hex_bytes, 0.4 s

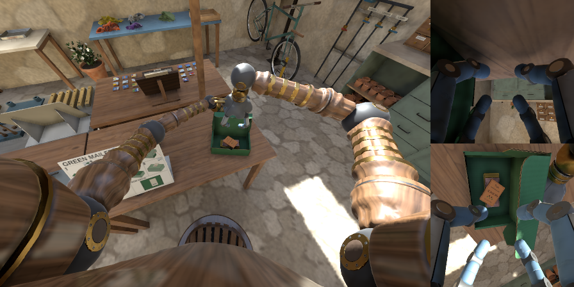R 98 544 520, 2 97 25, 75 -18 63, 68, tips 0 -44 179, 44 0 179, 0 44 179, -44 0 179. L 175 777 685, 74 67 -8, -40 53 75, 60, tips 0 40 179, 39 0 179, 0 -40 179, -39 0 179. Base. Camera 1627, 0 83 56, 100 0 0

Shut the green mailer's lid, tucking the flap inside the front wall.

A54A3F8529326F57FEA70800800800800800800800800800800800800800800800800800800B19800800800800800800800800800800800800800800800
